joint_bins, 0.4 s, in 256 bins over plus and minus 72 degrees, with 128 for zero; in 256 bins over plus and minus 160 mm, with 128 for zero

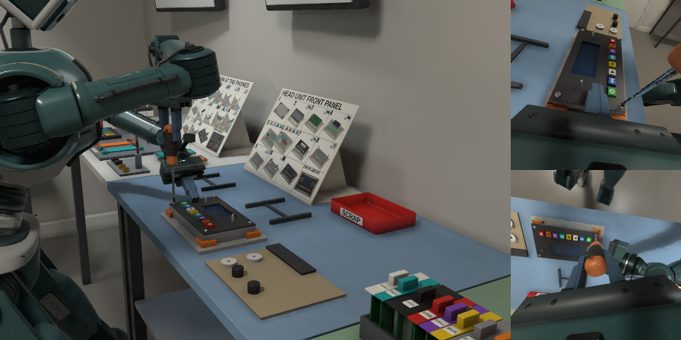R joints 101 -9 -84 87 -79 94 -116, 328 138 220, 0 0 -100, -55 84 0, 32. L joints 42 69 -70 117 117 -32 114, 380 137 55, 18 -83 -53, -98 -21 0, 0. Torso joints 385. Base. Camera 180 -1195 507, 25 93 -27, 96 -26 0

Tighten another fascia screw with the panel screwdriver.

131 128 125 128 132 125 200 3 128 128 128 128 128 128 128 0 128 128 128 128
